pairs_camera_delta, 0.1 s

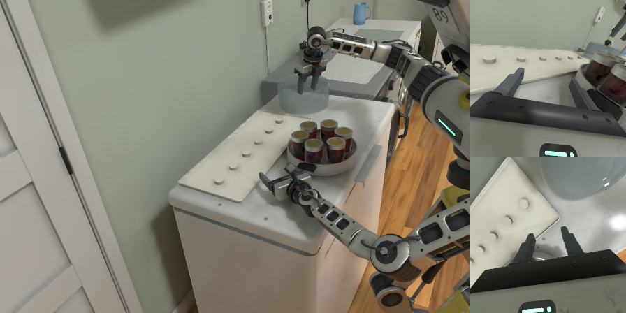R 273 -258 1483, -3 71 71, 86 -34 37, 52. L 132 48 1245, -38 -39 84, 91 -29 28, 90. Base. Camera 1619, -10 -84 -54

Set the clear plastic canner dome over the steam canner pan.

R: position x=+4 y=-41 z=+54 rotation rx=+3.8 ry=+0.9 rz=+2.6 | L: position x=+0 y=+0 z=+0 | base forward=+0 left=+0 turn_left=+0.0
